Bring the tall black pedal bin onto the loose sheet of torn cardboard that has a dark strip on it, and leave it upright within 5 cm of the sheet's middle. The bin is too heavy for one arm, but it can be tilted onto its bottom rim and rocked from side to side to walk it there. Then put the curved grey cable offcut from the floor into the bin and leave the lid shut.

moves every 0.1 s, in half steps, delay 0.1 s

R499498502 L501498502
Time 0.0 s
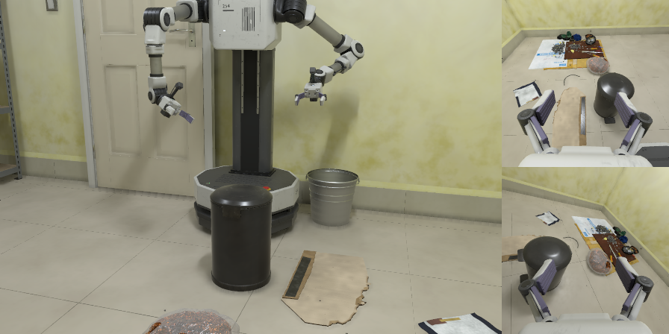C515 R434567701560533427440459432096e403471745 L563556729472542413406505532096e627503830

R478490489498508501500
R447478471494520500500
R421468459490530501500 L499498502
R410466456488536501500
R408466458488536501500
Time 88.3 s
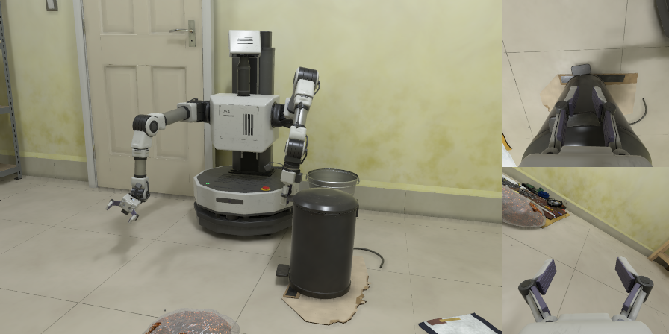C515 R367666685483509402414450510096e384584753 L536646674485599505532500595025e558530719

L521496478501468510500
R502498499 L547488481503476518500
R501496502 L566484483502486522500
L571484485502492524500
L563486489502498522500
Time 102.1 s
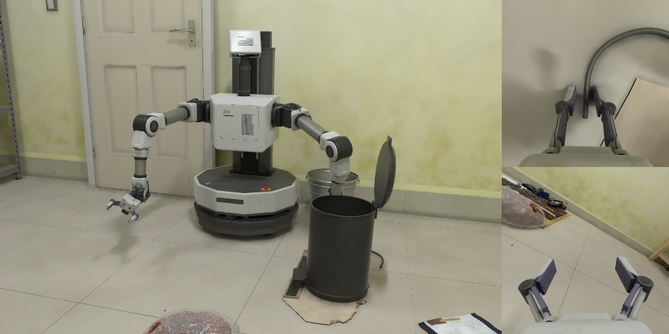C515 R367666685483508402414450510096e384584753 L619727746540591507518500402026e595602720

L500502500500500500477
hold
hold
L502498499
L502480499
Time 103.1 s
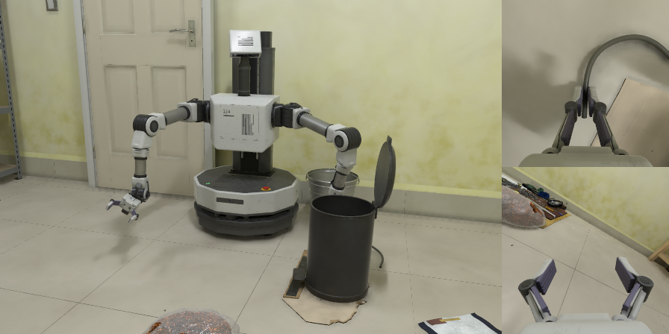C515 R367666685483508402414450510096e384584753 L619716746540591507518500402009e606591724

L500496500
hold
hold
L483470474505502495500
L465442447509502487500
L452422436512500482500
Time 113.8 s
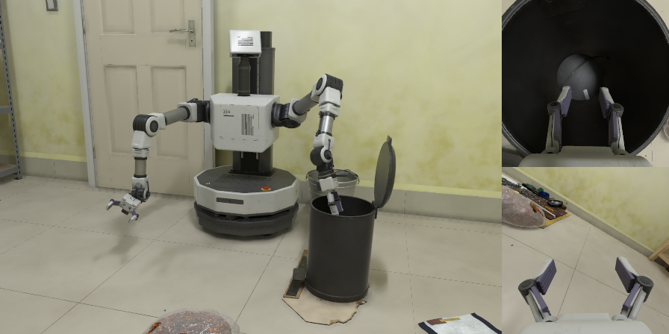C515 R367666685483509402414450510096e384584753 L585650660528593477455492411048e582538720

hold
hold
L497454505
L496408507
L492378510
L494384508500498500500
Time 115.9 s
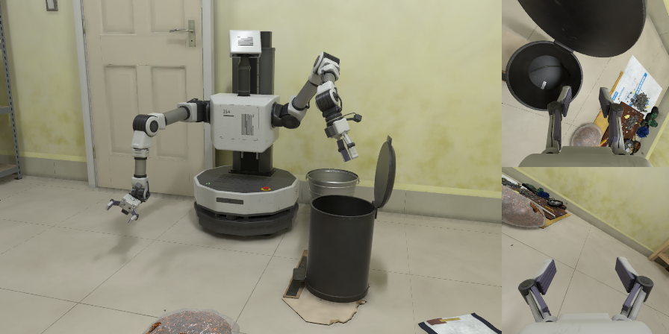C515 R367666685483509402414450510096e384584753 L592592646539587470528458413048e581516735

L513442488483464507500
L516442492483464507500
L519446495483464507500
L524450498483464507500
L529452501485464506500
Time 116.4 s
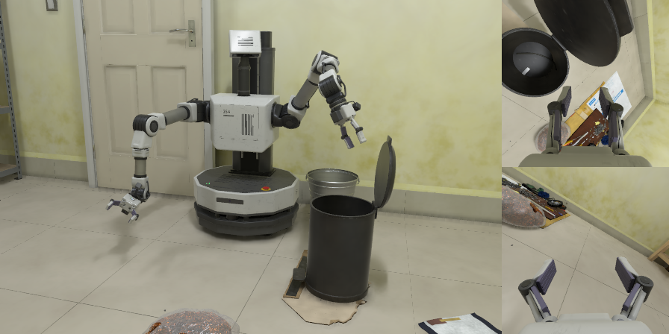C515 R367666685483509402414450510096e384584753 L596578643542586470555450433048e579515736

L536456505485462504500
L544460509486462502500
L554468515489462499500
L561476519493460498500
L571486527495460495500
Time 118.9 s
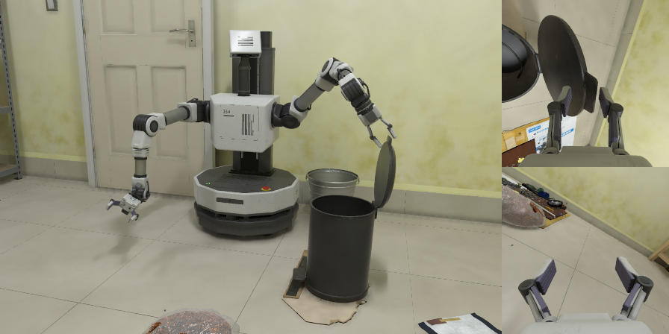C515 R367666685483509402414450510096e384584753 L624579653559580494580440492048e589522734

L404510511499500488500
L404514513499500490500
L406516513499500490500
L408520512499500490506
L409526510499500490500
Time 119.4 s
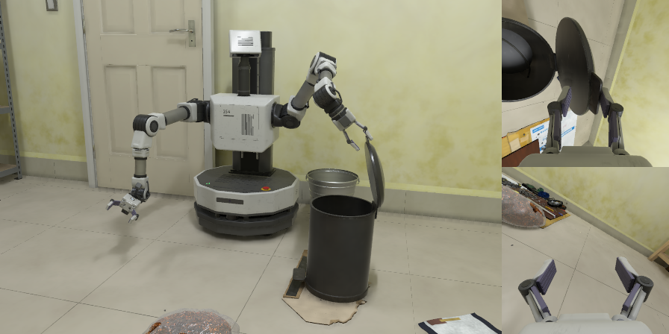C515 R367666685483509402414450510096e384584753 L600583656568573493572431492049e573516733

L412530511499500490509
L414538510499500490500
L416544510499500490504
L422554510499500490500
L428558509497498490504
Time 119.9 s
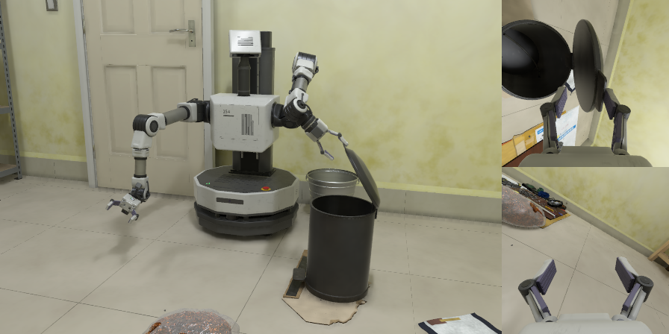C515 R367666685483509402414450510096e384584753 L579593658575565492565424493062e553517729

L436568509497500490500
L444572507499500490503
L452580507499500490500
L458582505499500490500
L464586505500500492500
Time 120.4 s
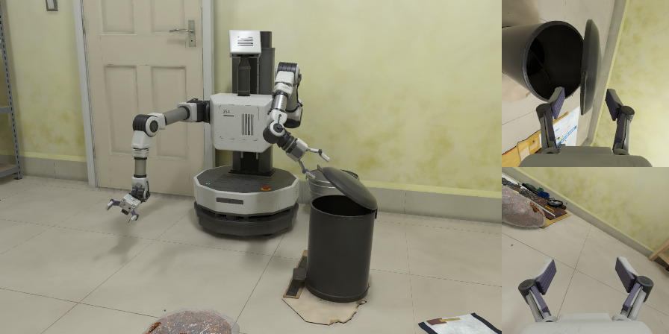C515 R367666685483509402414450510096e384584753 L565611659581557492557418494070e536528721

L468588504498500492500
L476588504498500492500
L482588503497500490500
L488572501
L488552503499502496500
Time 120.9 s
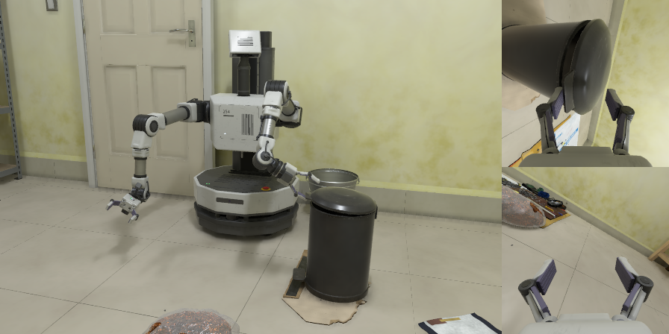C515 R367666685483509402414450510096e384584753 L559631660586551492551414495070e528542716

L480528503
L468516504
L462506504
L456498505
L436486509
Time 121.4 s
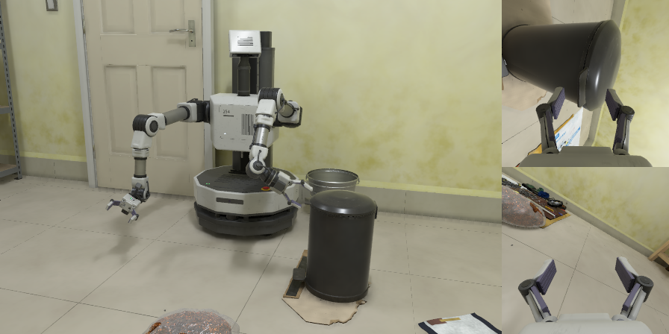C515 R367666685483509402414450510096e384584753 L553637661586550491550413495070e522550714

L422476510
L439480506
L476490502
hold
L502498501
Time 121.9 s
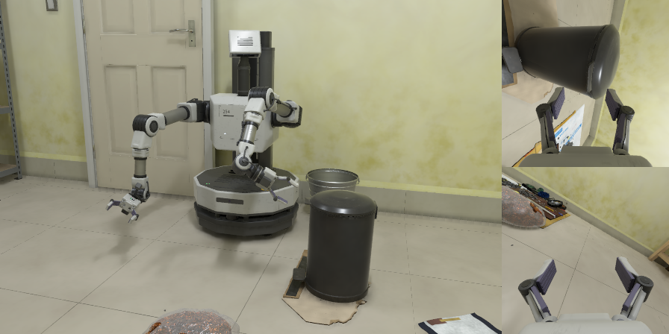C515 R367666685483509402414450510096e384584753 L540634662586550491550413495070e513550718

hold
L489480505500500500526
L470448510
L452420515
L448410516
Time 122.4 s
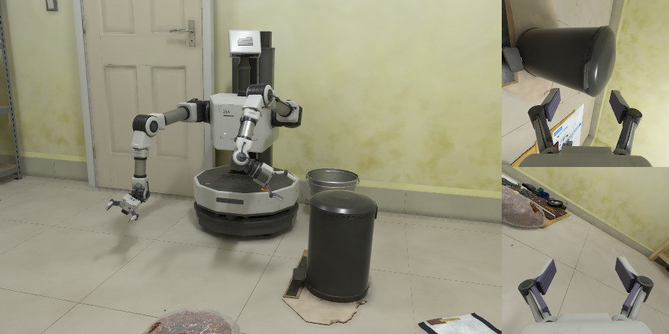C515 R367666685483508402414450510096e384584753 L535626664586550490550414495096e509544722

L458428513
L479460508
hold
hold
hold
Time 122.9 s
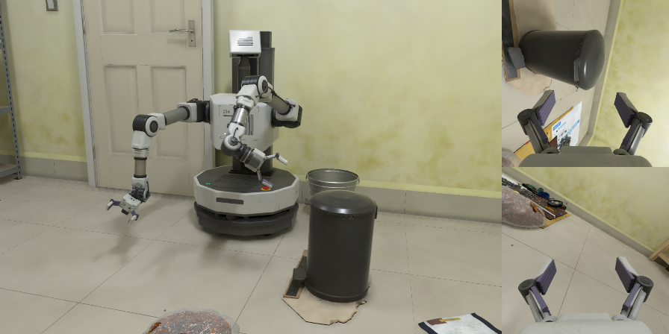C515 R367666685483509402414450510096e384584753 L530617665586550491550414495096e506539727

hold
L502500501
L502502501
hold
hold
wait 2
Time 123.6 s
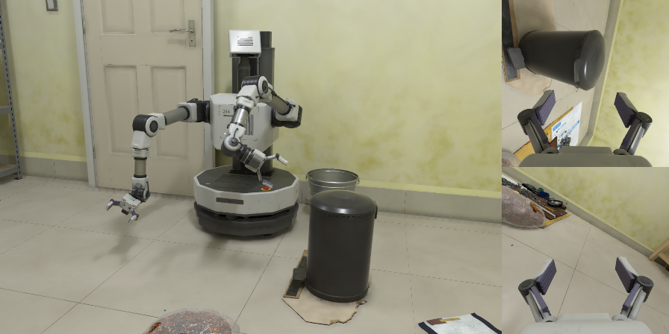C515 R367666685483509402414450510096e384584753 L530617665586550491550413495096e506539727

hold
hold
hold
hold
hold
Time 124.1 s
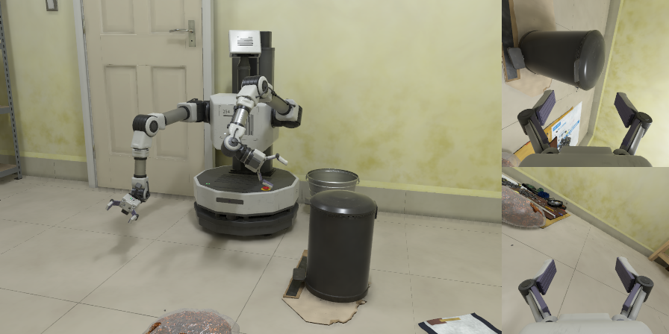C515 R367666685483509402414450510096e384584753 L530617665586550491550413495096e506539727

done
